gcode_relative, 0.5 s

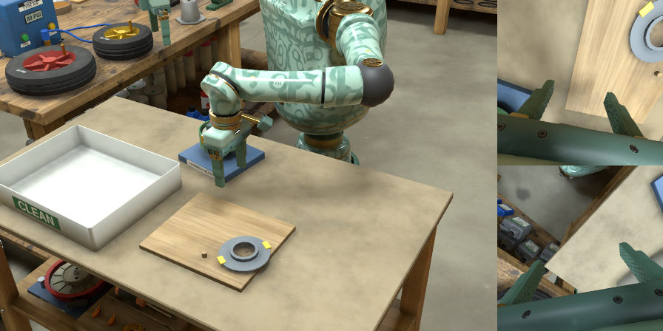R 452 -143 241, 0 0 -100, 0 100 0, 110. L 469 411 114, -1 0 -100, 82 57 0, 74. Base. Camera 825 1412 826, -31 -78 -55, -92 39 -4

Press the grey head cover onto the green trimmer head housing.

T2 G91 G1 X25.7 Y103.9 Z-22.3 A0.2 B0.0 C4.3 S73.8
